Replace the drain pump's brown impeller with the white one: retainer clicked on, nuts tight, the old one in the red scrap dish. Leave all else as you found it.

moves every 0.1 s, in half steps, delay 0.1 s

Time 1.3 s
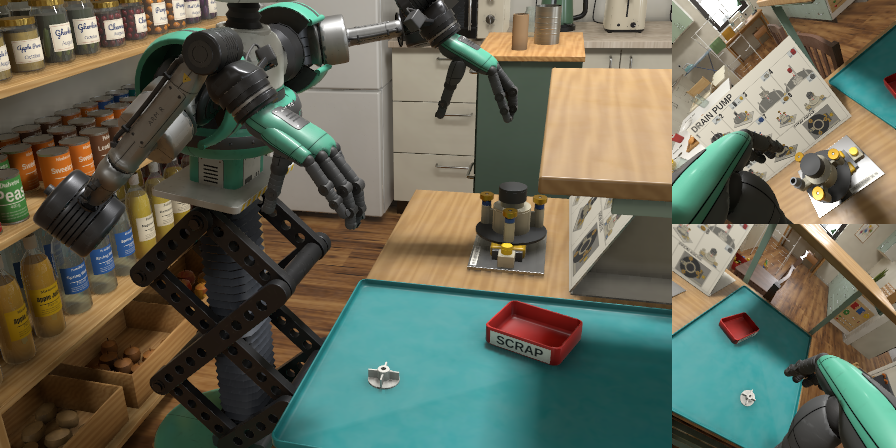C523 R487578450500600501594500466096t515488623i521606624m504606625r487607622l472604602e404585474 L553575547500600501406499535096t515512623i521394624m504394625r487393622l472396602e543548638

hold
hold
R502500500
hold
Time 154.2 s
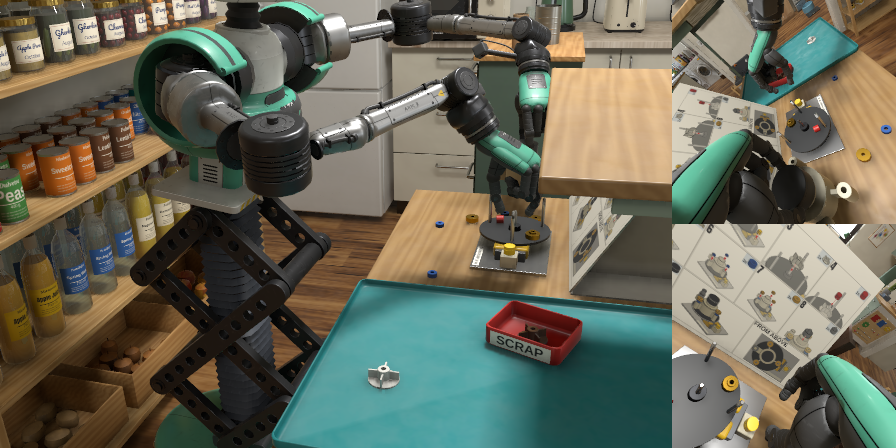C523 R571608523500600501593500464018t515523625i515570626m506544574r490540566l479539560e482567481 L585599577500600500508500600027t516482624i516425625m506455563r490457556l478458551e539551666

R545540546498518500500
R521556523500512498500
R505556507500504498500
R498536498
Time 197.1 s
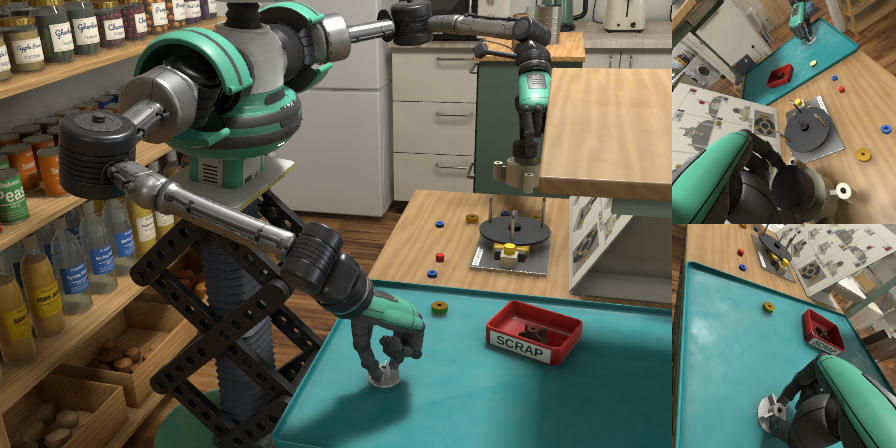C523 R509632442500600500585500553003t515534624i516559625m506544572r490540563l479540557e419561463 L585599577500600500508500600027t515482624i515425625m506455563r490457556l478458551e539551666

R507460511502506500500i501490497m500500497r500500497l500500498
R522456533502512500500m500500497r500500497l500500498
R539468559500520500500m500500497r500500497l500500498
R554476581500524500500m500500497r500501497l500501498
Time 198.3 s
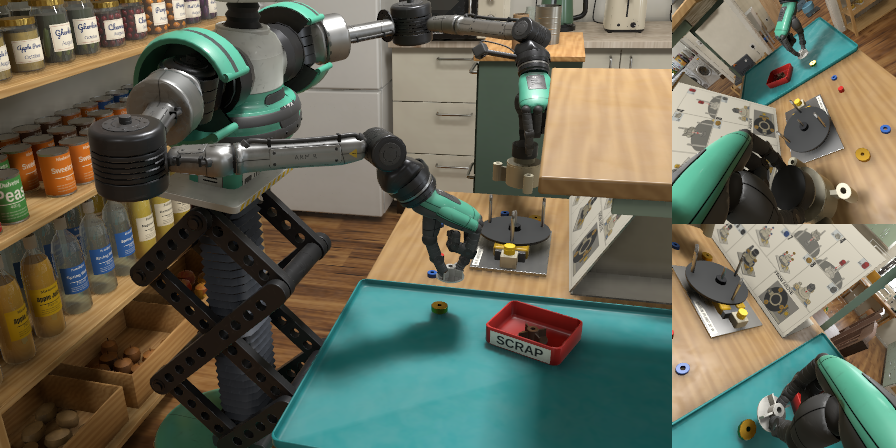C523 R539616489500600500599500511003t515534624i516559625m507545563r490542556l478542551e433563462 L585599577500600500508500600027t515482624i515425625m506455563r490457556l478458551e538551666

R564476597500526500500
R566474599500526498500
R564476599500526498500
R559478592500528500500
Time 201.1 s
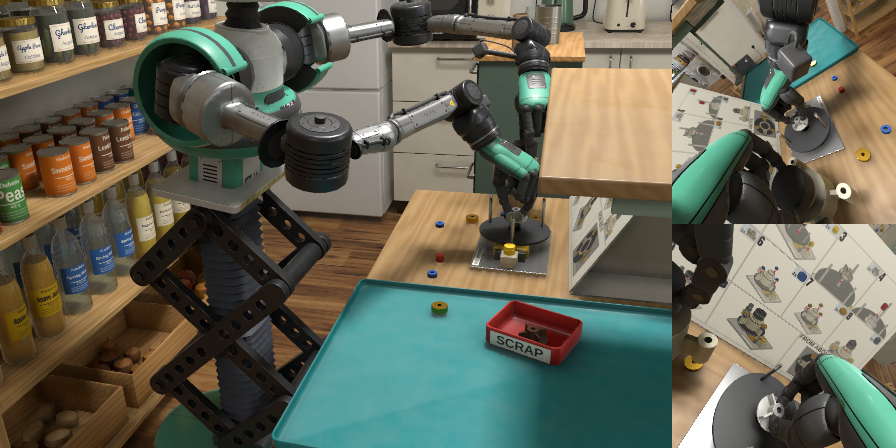C523 R573620541500600500593500463003t516533624i516558625m507545563r490543556l478542551e488572489 L585599577500600500508500600027t515482624i515425625m506455563r490457556l478458551e538551666

R500518498
hold
hold
hold
R500504498500502500500t500509497i501493498
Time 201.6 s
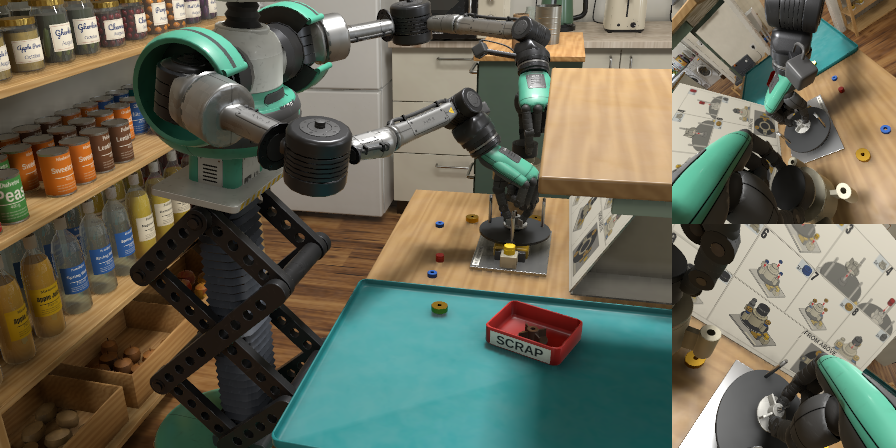C523 R573622541500600500593500463003t516533624i516558625m507545563r490543556l478542551e488573489 L585599577500600500508500600027t515482624i515425625m506455563r490457556l478458551e538551666

R500504498500504500500t500503499i500498499
Rt500499500i500501500
Ri500502500
Rt500499500
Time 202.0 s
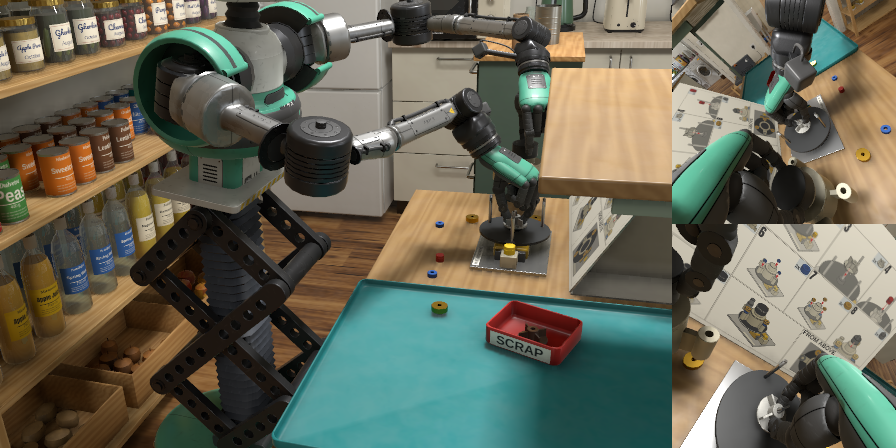C523 R573622541500600500592500461006t516531624i516560625m507545563r490543556l478542551e488573490 L585599577500600500508500600027t515482624i515425625m506455563r490457556l478458551e539551666

R498500500t500498500i499503500
R498486500500498500500t500495500i499506500m500500502r500499501l500499501e500486496
R498466500500496500500t499488500i499511501m500501504r500497503l500500503
R498446500500496500500t500491500i500510501m500500505r500498506l500499504
R490436499t500495500i500506500m500499507
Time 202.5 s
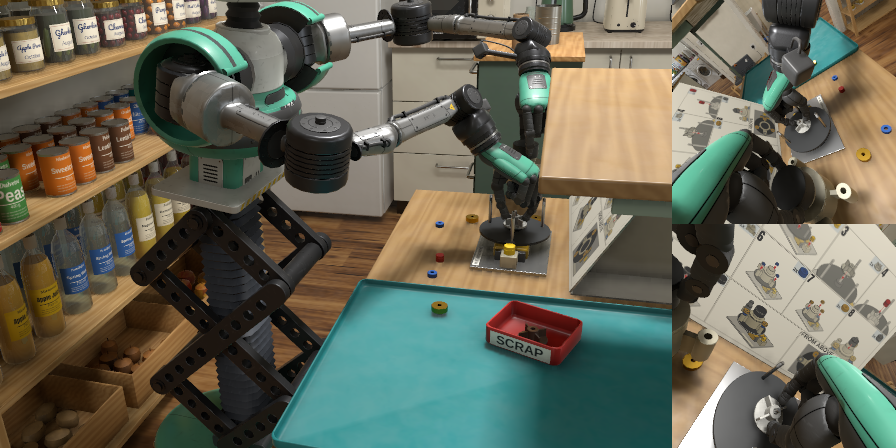C523 R573618541500600500593500463019t515523624i515569625m507545566r490540558l478541553e488570489 L585599577500600500508500600027t515482624i515425625m506455563r490457556l478458551e539551666

R463444487500496500500m500498505r500500503l501497504
R433460471i500501500m500499505r500500502l501498503
R412486463500496500500r500500502l501499503
R406506462500496502500r500500502e429498441
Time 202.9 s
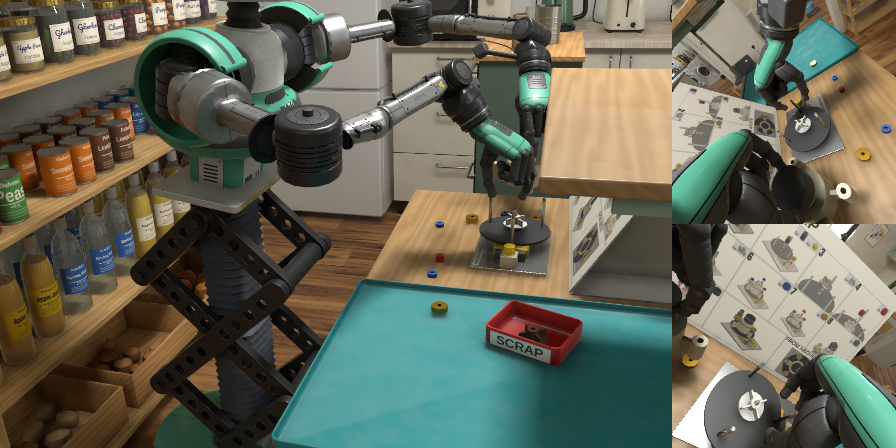C523 R564608537501600500593499465023t515520624i515573625m507543573r490540563l479539558e480568480 L585599577500600500508500600027t515482624i515425625m506455563r490457556l478458551e538551666

R410534462500496502500r500500502e426506448
R420552466500496502500r500500502l500500501e425514456 Li503524493
R429568471500496502500e428520465
R437572474500496502500e437518474
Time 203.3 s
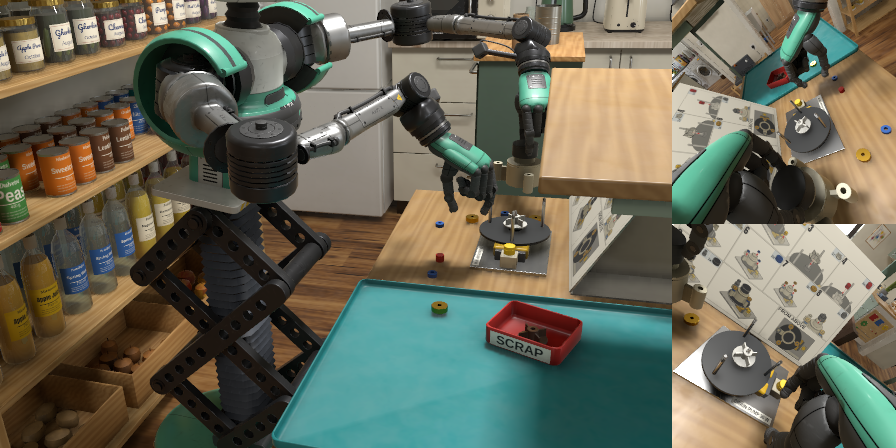C523 R546615529501600500595499467023t515520624i515573626m507543574r490540566l479539559e465570470 L585599577500600500508500600027t515483624i515426625m506455563r490457556l478458551e538551666

R450564480 Lt502473493i503526493
R466550486 Lt502471492i503527492
R483526494500498500500 Lt502470492
Lt502471493
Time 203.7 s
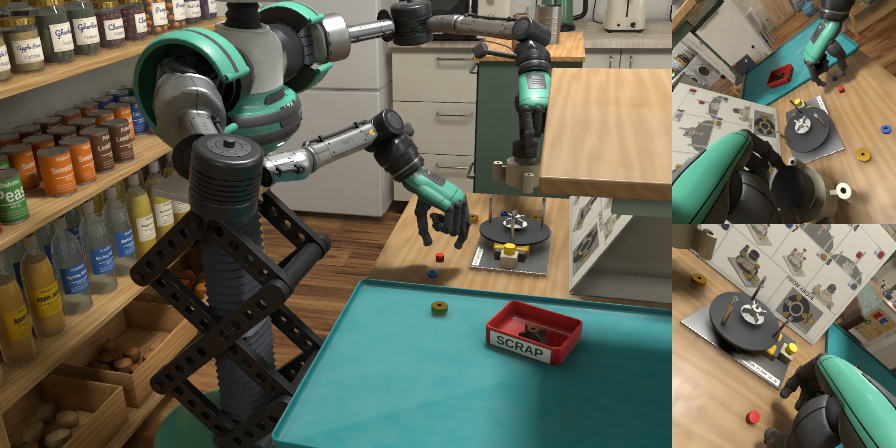C523 R537627526500600500595500469023t515520624i515573626m507543574r490540566l479539560e457573467 L585599577500600500508500600027t515483624i514426625m506455563r490457556l478458551e538551666

R500500500
Lt502473493i505525493
R500500502 Lt501476495i504522495
R504500519 Lt501477495i503521495
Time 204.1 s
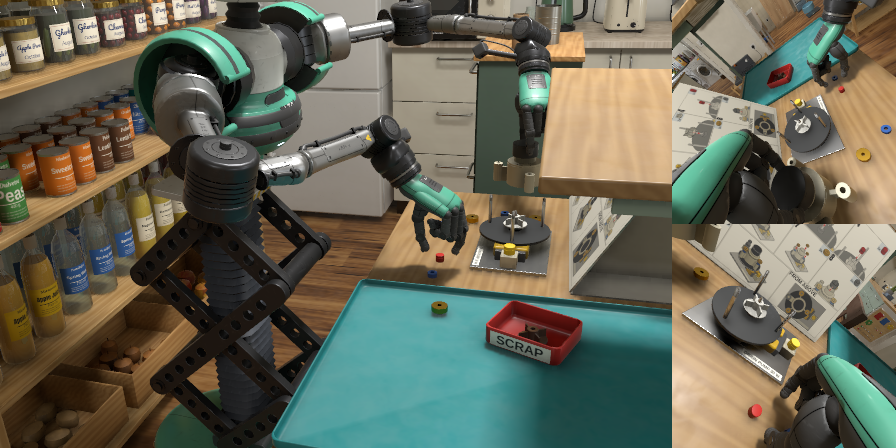C523 R537628526500600500595500470023t515520624i515573626m507543574r490540566l479539560e457573467 L585599577500600500508500600027t515483624i516426625m506455563r490457556l478458551e538551666

R506498533500502500500 Lt502476494i502522494
R507498527 Lt502476495i502523494
Lt502475494i503524493
R500500502 Lt502472493i503528492
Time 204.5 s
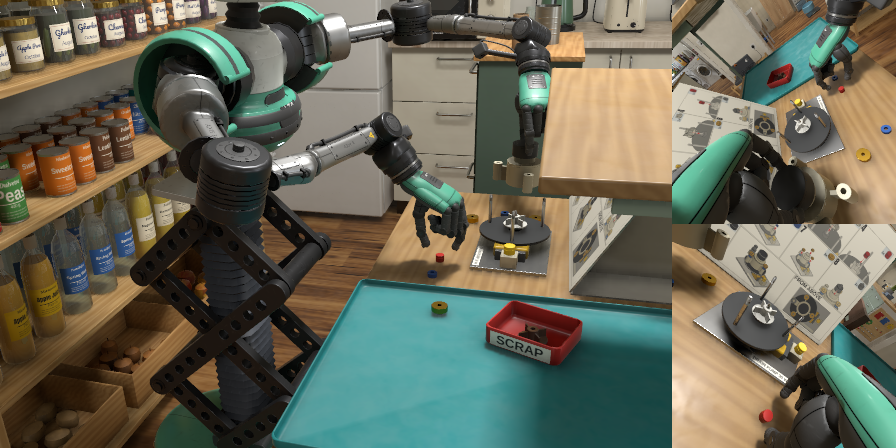C523 R538628530500600500595500469023t515520624i515573626m507543574r490540566l479539560e461574470 L585599577500600500508500600027t515483624i515426625m506455563r490457556l478458551e539551666

hold
Lt503471493
Lt503472493i505527493
R500510500t500506500i500494500 Lt502473493i504525493
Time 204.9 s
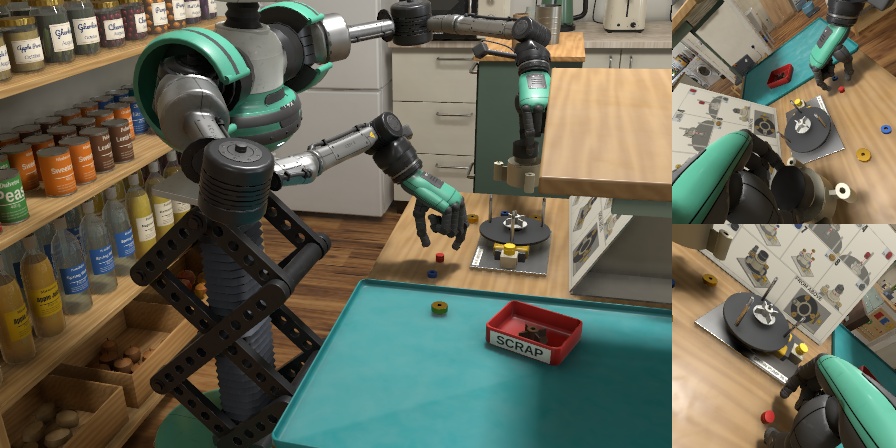C523 R537628530500600500595500469023t515520624i515573626m507543574r490540566l479539560e461574470 L585599577500600500508500600027t515483624i514426625m506455563r490457556l478458551e539551666

R498530498t500511500i500488500 Lt502474494i504524494
R498536498t500512500i501487500
R498524500t499511500i500493500
Rt500504500i501494500
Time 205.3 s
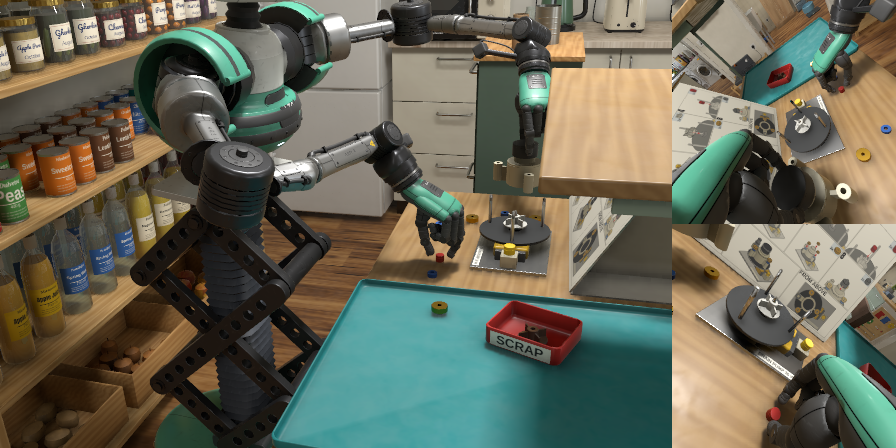C523 R537633530500600501595500469006t515531625i516561626m507543574r490540566l479539560e460577470 L585599577500600500508500600027t515483624i516426625m506455563r490457556l478458551e539551666

R500502500t500500499i500497499 Li503526493
Rt501503498i501493497m500500499r500500499l500500499
Rt501509497i501490496m500500497r500500497l501500497 Lt502473493
Rt501511497
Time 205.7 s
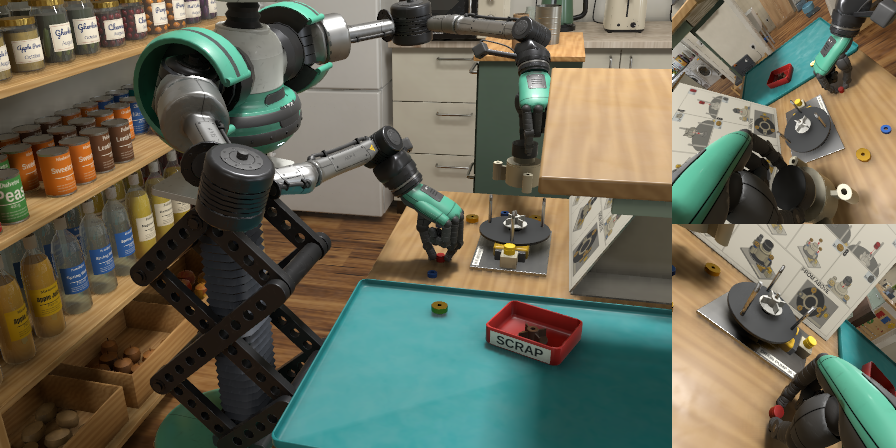C523 R537634530500600500595500469004t515532624i516558625m507544573r490540565l478539559e460577470 L585599577500600500508500600027t515483624i517426625m506455563r490457556l478458551e538551666

Rm500500497r500500497l501501497 Lt503471493i502528492
Rm500500497r500500497l501501497
Rm500500497r500500497
R500486500t501509497m500500497r500500497l500500498
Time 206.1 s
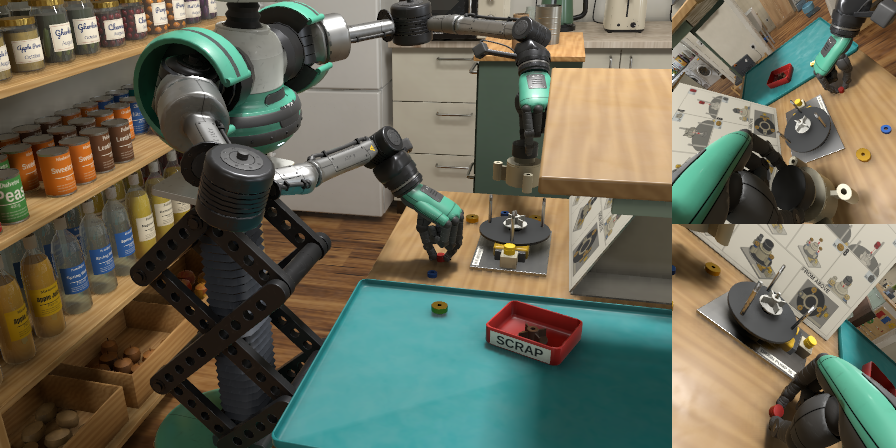C523 R537634530500600501595500469003t515533624i516558625m507544569r490540561l479540555e460577470 L585599577500600500508500600027t515482624i516426625m506455563r490457556l478458551e538551666

R500462502 Lt503473494i503526493
R513436506500502500500m500500497r500501497l500500498e520472501 Lt502474494i502525493
R535418512500504500500
R558412519500504500500t501509498m500500497l500501498 Lt502475494i503524494
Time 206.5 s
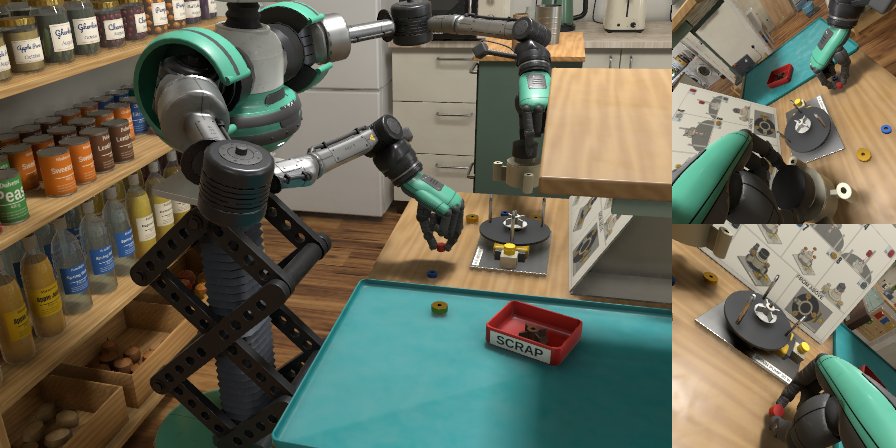C523 R539625531500600500595500468003t515533624i516558625m507544566r490540558l479540553e464572470 L585599577500600500508500600027t516482624i514426625m506455563r490457556l478458551e539551666

R570414523500504502500 Lt502476494i504523494
R581430526500504502500m500501498r500501499l500501499 Lt502477495i504522495
R593454530500504500500e576480552
R601480533500504498500e573486560 Lt501475494i503524494
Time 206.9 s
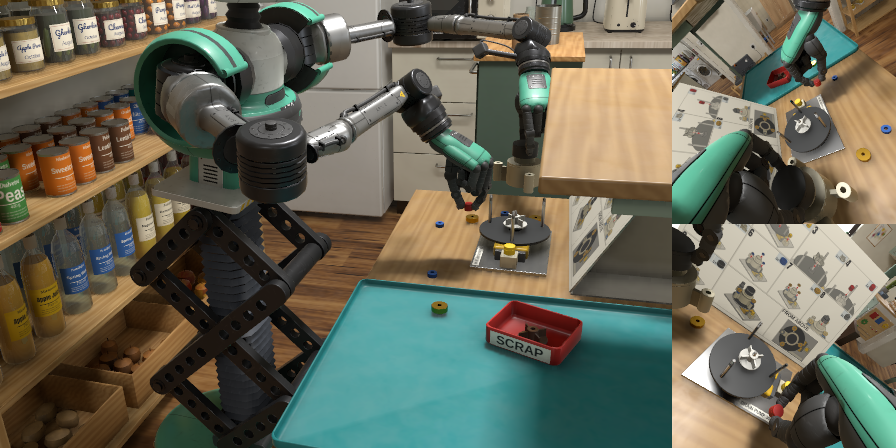C523 R555609536499600500594501465003t515533624i516558625m507545563r490541557l478541551e479568479 L585599577500600500508500600027t516482624i515425625m506455563r490457556l478458551e539551666

R601500531500504498500r499502499l500501500e568494565
R578520524500504498500 Lt502474494i503525493
R539540511
R510540501
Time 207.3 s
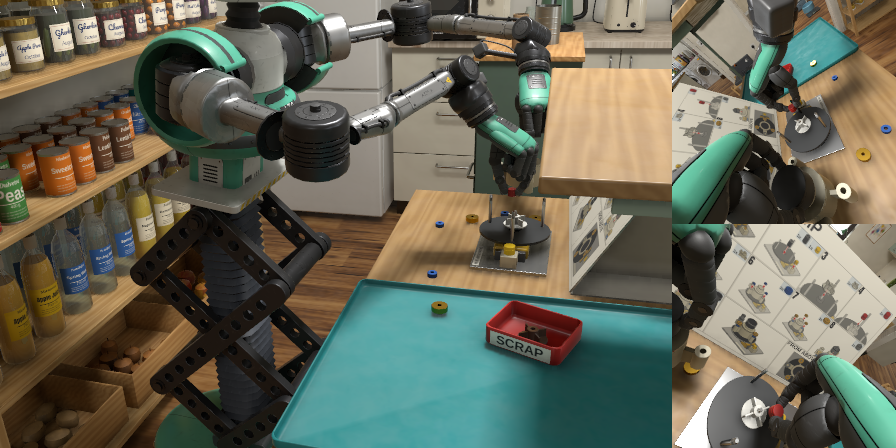C523 R573610542499600500593501463003t515533624i516558625m507545563r490543556l478542551e489568490 L585599577500600500508500600027t515482624i516425625m506455563r490457556l478458551e539551666

R498524498
Lt502473493i502526492
Li502527492
hold
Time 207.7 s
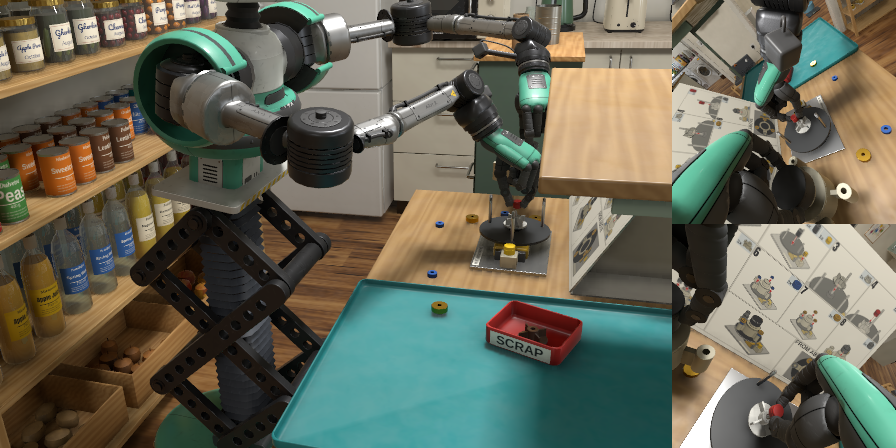C523 R573615541500600500593500462003t515533624i516558625m507545563r490543556l478542551e489570489 L585599576500600500508500600027t515482624i515426625m506455563r490457556l478458551e538551666

Li504526493
R498502498 Lt502474494i504524494
R498506498500502500500
R498508498 Lt502476494i504523494
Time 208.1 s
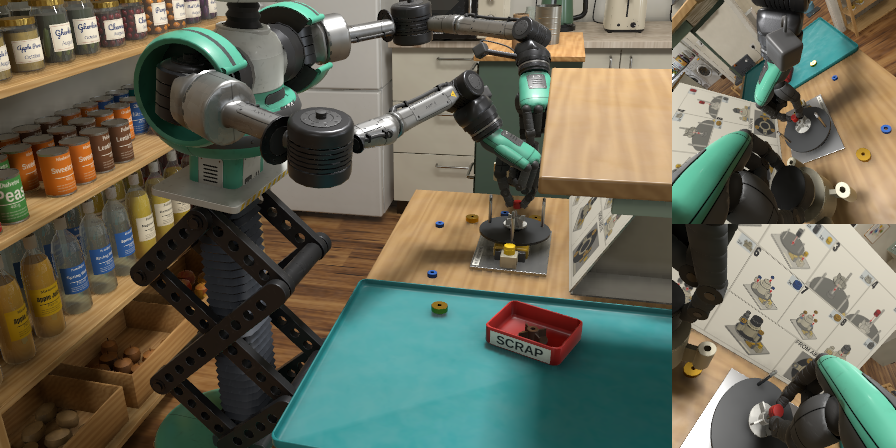C523 R573615541500600500593500462003t515533624i516558625m507545563r490543556l478542551e489570489 L585599577500600500508500600027t515482624i514426625m506455563r490457556l478458551e539551666

R498506500
R498506500 Lt501477495i503522495
R500508500 Lt502475494i503524494
R500508500 Lt502474494i503525493
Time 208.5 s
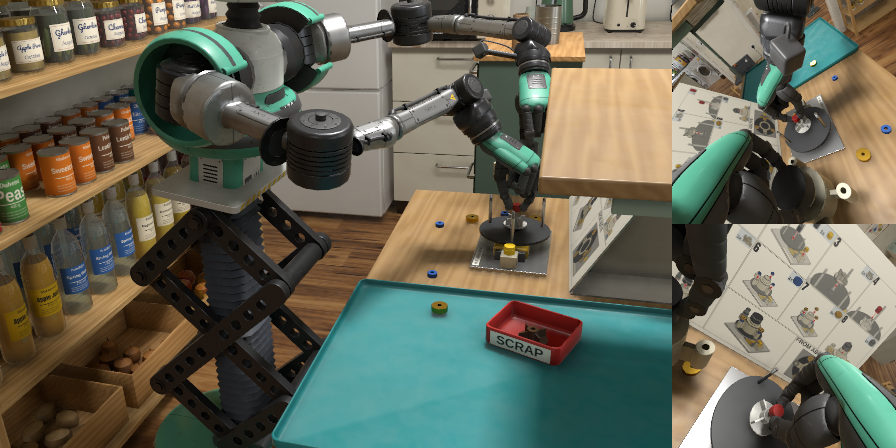C523 R573616541500600500592500462003t515534624i516558625m507545563r490543556l478542551e489571489 L585599577500600500508500600027t515482624i515425625m506455563r490457556l478458551e539551666

hold
R498506500
hold
hold
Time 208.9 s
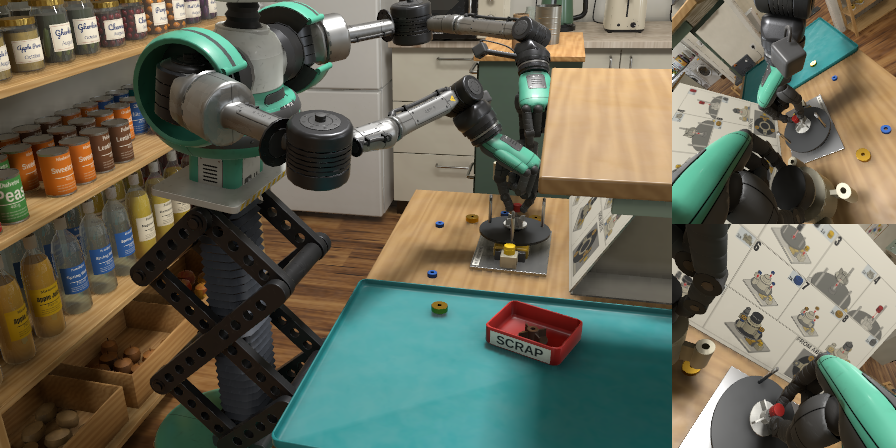C523 R573617541500600500592500462002t515534624i516558625m507545563r490543556l478542551e489571489 L585599577500600500508500600027t515482624i515425625m506455563r490457556l478458551e539551666

R500504500
R502502500
R502502502
R500502504
